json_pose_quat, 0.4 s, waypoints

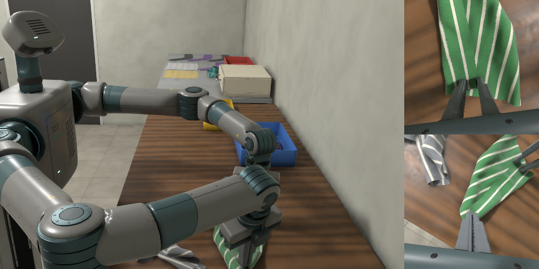R 656 -298 67, 0 34 -94, 86 49 17, 2. L 692 -68 15, -3 1 -100, -98 17 3, 24. Base. Camera 567 -1032 676, -3 93 -37, 100 4 2
{"right": {"position": [0.656, -0.298, 0.067], "rotation": [0.086, -0.484, -0.858, -0.149], "gripper": 0.002}, "left": {"position": [0.692, -0.068, 0.015], "rotation": [0.010, 0.642, -0.766, -0.012], "gripper": 0.024}, "base": [0.000, 0.000, 0.000]}

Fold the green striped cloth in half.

{"right": {"rotation": [0.086, -0.485, -0.857, -0.149], "gripper": 0.000}, "left": {"position": [0.691, -0.068, 0.012], "rotation": [0.013, 0.642, -0.766, -0.015], "gripper": 0.018}}
